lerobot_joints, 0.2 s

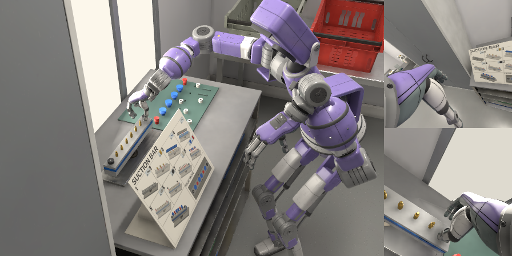R joints 119 55 -103 90 52 -72 88, 609 -352 890, 0 0 -100, 74 -67 0, 38, tips 18 16 125, 24 69 125, 6 69 125, -10 41 66. L joints 113 69 -26 103 80 -115 23, 433 388 1221, 0 0 -100, -100 0 0, 96, tips 15 12 123, 21 -106 124, 4 -106 125, -13 -107 122. Torso joints 394. Base. Camera 953 1165 2033, -28 -73 -62, -93 36 0
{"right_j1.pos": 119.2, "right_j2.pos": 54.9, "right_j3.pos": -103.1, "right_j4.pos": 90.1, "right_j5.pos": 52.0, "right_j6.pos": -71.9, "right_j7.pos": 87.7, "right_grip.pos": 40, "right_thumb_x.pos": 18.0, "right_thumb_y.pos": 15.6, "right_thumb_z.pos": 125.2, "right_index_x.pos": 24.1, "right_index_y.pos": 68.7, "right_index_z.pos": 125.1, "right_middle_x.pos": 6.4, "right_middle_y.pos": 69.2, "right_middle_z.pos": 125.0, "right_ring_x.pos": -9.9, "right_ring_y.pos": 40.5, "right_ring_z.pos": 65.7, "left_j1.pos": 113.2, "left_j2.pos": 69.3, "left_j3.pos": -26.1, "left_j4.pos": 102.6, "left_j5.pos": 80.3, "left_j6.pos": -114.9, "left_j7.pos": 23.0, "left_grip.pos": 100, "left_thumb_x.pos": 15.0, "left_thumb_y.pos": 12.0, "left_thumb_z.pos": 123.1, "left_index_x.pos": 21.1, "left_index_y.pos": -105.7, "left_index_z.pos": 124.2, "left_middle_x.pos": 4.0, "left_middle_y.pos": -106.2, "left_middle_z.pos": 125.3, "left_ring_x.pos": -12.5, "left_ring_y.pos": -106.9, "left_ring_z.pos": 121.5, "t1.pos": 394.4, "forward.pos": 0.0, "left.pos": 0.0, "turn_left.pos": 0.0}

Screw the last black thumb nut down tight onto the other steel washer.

{"right_j1.pos": 118.8, "right_j2.pos": 54.9, "right_j3.pos": -102.8, "right_j4.pos": 87.5, "right_j5.pos": 52.3, "right_j6.pos": -70.3, "right_j7.pos": 85.7, "right_grip.pos": 30, "right_thumb_x.pos": 18.0, "right_thumb_y.pos": 25.6, "right_thumb_z.pos": 124.2, "right_index_x.pos": 24.1, "right_index_y.pos": 68.7, "right_index_z.pos": 125.1, "right_middle_x.pos": 6.4, "right_middle_y.pos": 68.6, "right_middle_z.pos": 125.0, "right_ring_x.pos": -9.9, "right_ring_y.pos": 40.7, "right_ring_z.pos": 65.6, "left_j1.pos": 113.3, "left_j2.pos": 69.2, "left_j3.pos": -26.1, "left_j4.pos": 102.6, "left_j5.pos": 80.3, "left_j6.pos": -114.9, "left_j7.pos": 23.1, "left_grip.pos": 100, "left_thumb_x.pos": 15.0, "left_thumb_y.pos": 12.0, "left_thumb_z.pos": 123.1, "left_index_x.pos": 21.1, "left_index_y.pos": -105.7, "left_index_z.pos": 124.2, "left_middle_x.pos": 4.0, "left_middle_y.pos": -106.2, "left_middle_z.pos": 125.3, "left_ring_x.pos": -12.5, "left_ring_y.pos": -106.9, "left_ring_z.pos": 121.5, "t1.pos": 394.4, "forward.pos": 0.0, "left.pos": -0.1, "turn_left.pos": 0.0}
